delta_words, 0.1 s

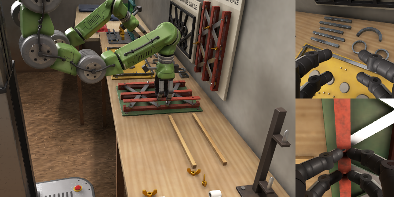R 85 533 1041, 0 100 1, -18 -1 98, 5, tips 18 -10 145, 18 11 146, -18 11 146, -18 -12 146. L -23 406 1513, 47 64 60, 56 31 -77, 36, tips 18 26 147, 18 -26 147, -18 -26 147, -18 26 146. Base. Camera 1447, 2 46 89, 100 -5 0

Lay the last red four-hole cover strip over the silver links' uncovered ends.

R down 2 tipnear 1 close 5t500521488i500468479m500468479r500535478 L right 0 open 1i500500500m500500500r500499500 B500500500
